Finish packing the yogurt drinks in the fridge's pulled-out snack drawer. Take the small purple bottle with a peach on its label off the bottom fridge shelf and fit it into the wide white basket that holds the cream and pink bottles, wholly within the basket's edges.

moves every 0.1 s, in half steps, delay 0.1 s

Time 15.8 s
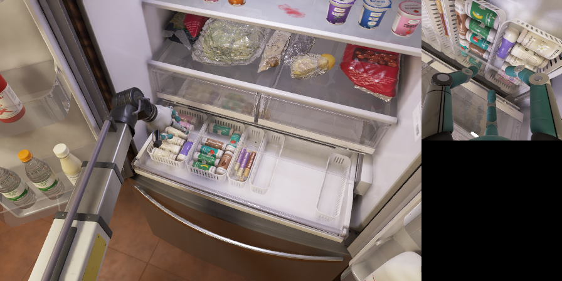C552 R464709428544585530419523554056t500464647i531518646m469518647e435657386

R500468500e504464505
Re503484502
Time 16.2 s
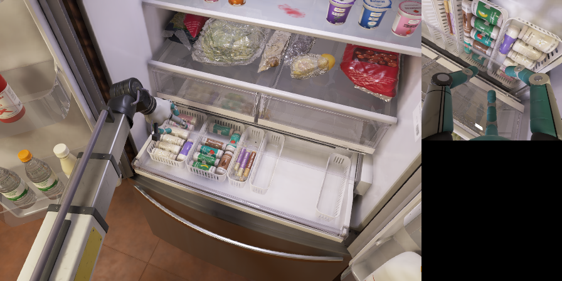C552 R464702428543586529419522554056t500464647i531518646m469518647e435650387

hold
hold
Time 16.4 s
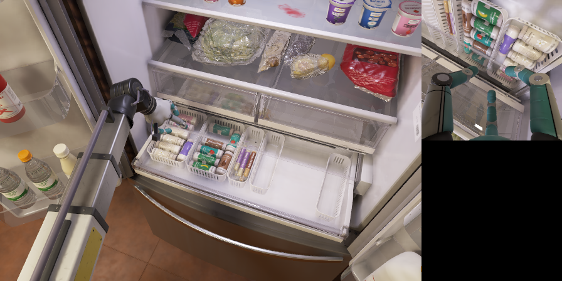C552 R464703428543586529419522554056t500464647i531518646m469518647e436650387

hold
hold
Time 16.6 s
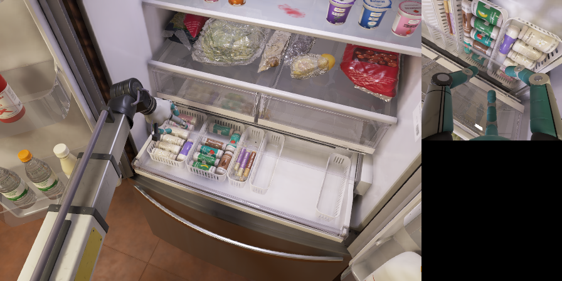C552 R464703428543586529419522554056t500464647i531518646m469518647e436650387

hold
hold
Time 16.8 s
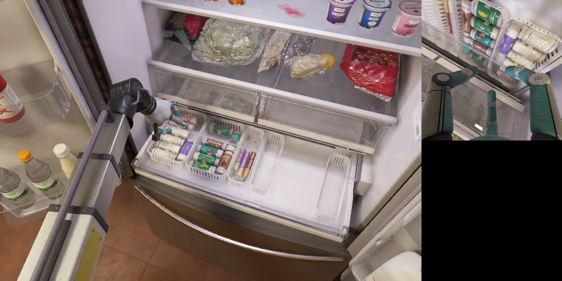C552 R464703428543586529419522554056t500464647i531518646m469518647e436650387

hold
hold
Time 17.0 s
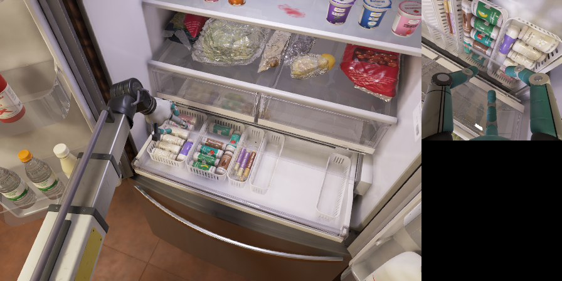C552 R464703428543586529419522554056t500464647i531518646m469518647e436650387

done
